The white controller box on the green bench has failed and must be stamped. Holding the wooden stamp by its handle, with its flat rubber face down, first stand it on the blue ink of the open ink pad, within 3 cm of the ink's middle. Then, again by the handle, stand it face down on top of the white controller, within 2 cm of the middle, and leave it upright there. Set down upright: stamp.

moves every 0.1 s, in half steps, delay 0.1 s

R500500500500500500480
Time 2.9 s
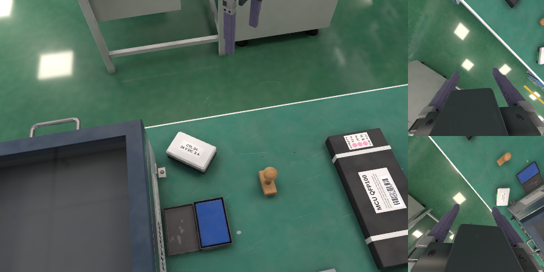C559 R512620379500600500441500419080e458557388 L556615430500600500441500419080e578558481

R504500486496506496500
R511500466488516490500
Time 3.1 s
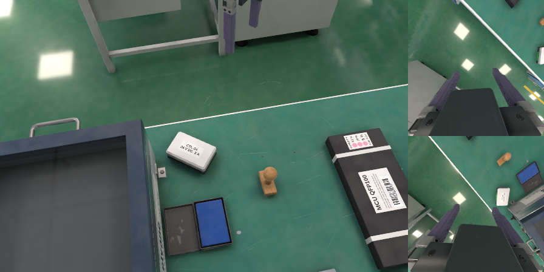C559 R513620379500600500441500420080e458557388 L556615430500600500441500419080e578558481

R516500444482522487500
R522500427480524485500
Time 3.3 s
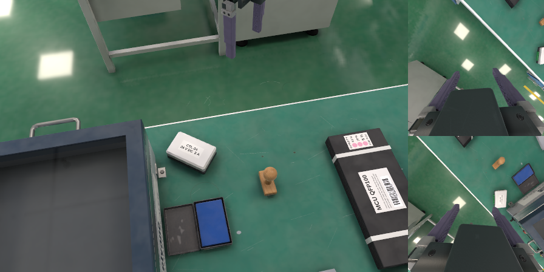C559 R514620374504600494435498424078e457557388 L556615430500600500441500419080e578558481

R526498413480524483500
R526496411480524483500
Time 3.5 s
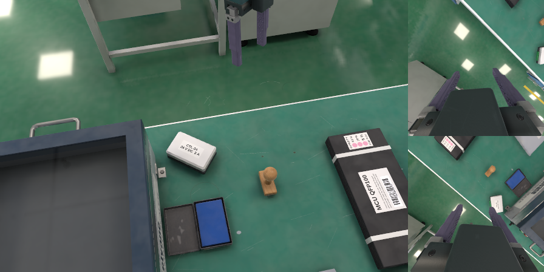C559 R516620366509599486428497430060e457557388 L556615430500600500441500419080e578558481

R524496411480524485500
R526498411480524485500
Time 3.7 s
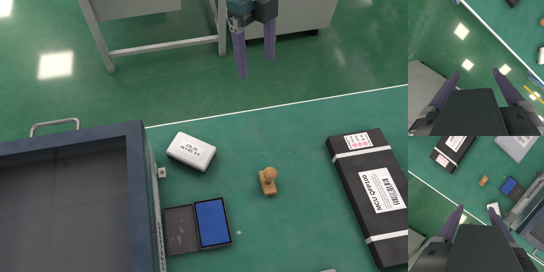C559 R519620356513597478422497437060e458557388 L556615430500600500441500419080e578558481

R526498411480524483500
R524496411480524485500
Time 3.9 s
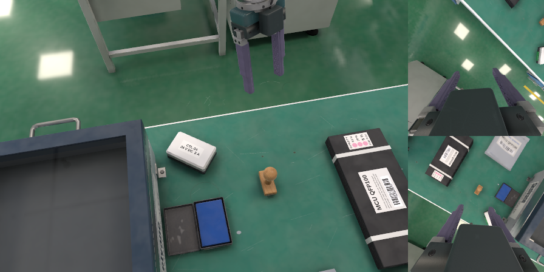C559 R521619347516594470417497445060e460558387 L556615430500600500441500419080e578558481

R520496423480522485500
R516496442482520487500
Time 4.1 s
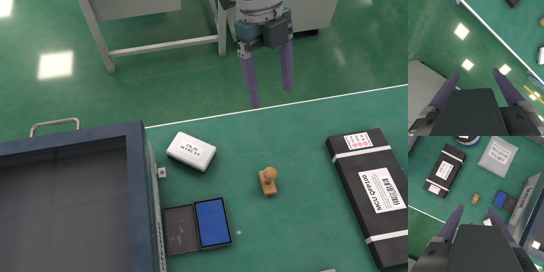C559 R524619338518591462412498452060e463559387 L556615430500600500441500419080e578558481

R509498466488514490500
hold
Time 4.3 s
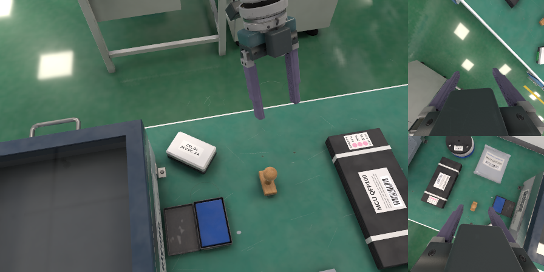C559 R525619332520588456409499458060e466561388 L556615430500600500441500419080e578558481

hold
hold
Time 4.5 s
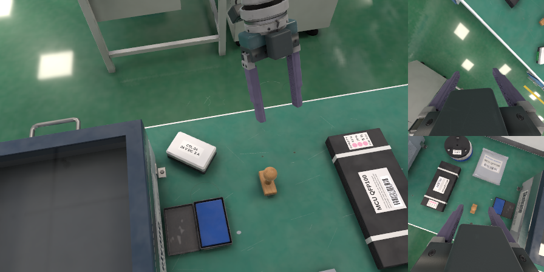C559 R525619331520587455408500460060e466561388 L556615430500600500441500419080e578558481

hold
R500506500e500506500 L500506500e500506500
R500516500e500516500 L500516500e500516500
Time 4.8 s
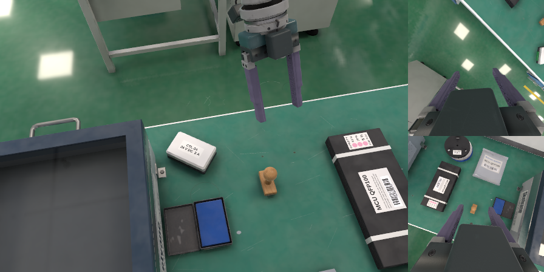C559 R525619331520587454409500460060e466561388 L556615430500600500441500419080e578558481

R500528500e500530500 L500528500e500530500
R500538500e500540500 L500538500e500540500
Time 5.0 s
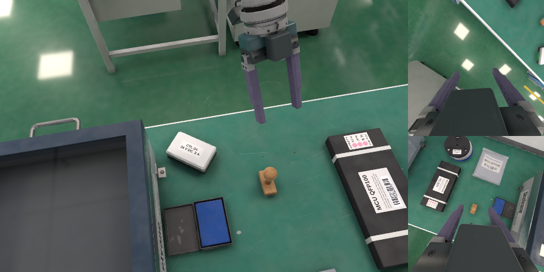C559 R525620331520587454409500460060e466563388 L556617430500600500441500419080e578559481

R500548500e502544500 L500548500e500544500
R500554500e504546502 L500556500e498546502
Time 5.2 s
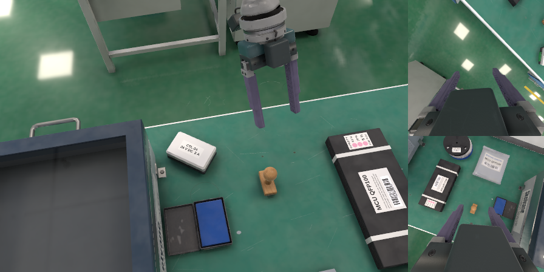C559 R525624331520587454409500460060e466567388 L556621430500600500441500419080e578564481

R500550500e502544502 L500550500e498544502
R500544500e500542500 L500542500e500542500
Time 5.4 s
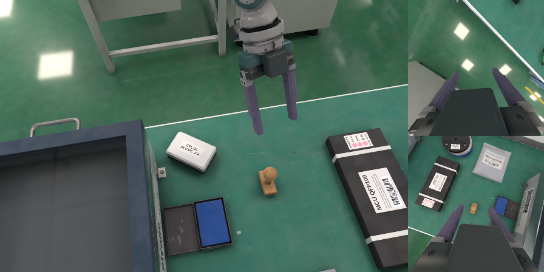C559 R525630331520587454409500460060e466572388 L556627430500600500441500419080e578568481

R500540500e500540500 L500540500e500542500
R500542500e500542500 L500542500e500542500
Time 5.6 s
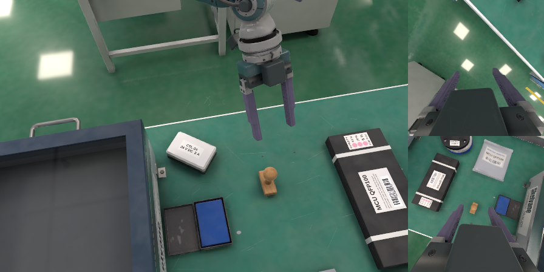C559 R525635331520587454409500460060e466576388 L556631430500600500441500419080e578573481

R500544500e500544500 L500544500e500542500
R500540500e500542500 L500540500e500542500
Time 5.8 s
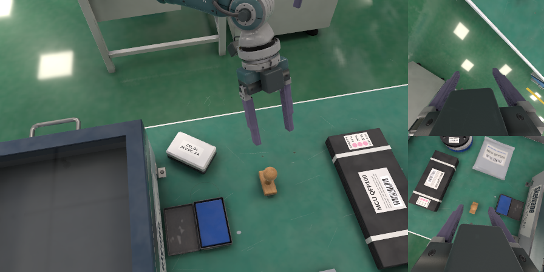C559 R525640331520587454409500460060e467581388 L556636430500600500441500419080e578578481

R500540500e500542500 L500542500e500542500
R500542500e500542500 L500542500e500542500
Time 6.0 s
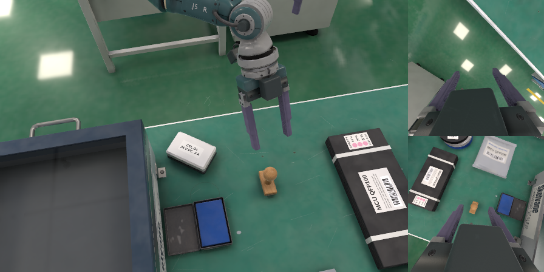C559 R525644331520587454409500460060e467585388 L556640430500600500441500419080e578582481

R500542500e500542500 L500540500e500542500
R500540500e500542500 L500538500e500542500
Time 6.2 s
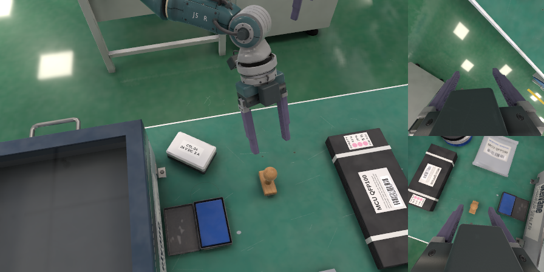C559 R525649331520587454409500460060e467590388 L556645430500600500441500419080e578586481

R500540500e500542500 L500540500e500542500
R500542502e500542500 L500542500e500542500
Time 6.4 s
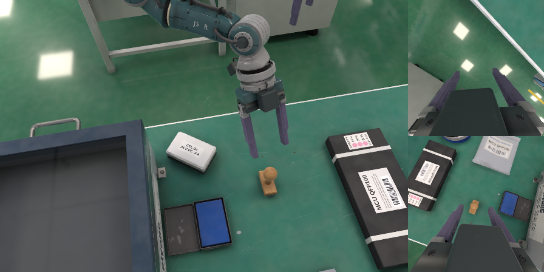C559 R525653331520587454409500460060e467594388 L556649430500600500441500419080e578591481

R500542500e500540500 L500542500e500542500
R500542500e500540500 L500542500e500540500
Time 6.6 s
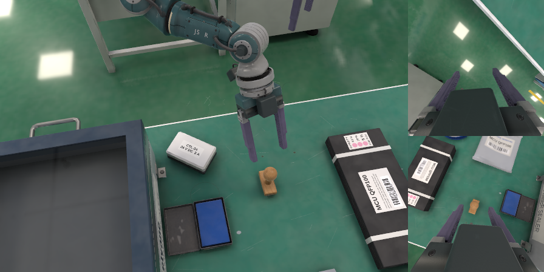C559 R525657331520587454409500460060e467599388 L556654430500600500441500419080e578595481

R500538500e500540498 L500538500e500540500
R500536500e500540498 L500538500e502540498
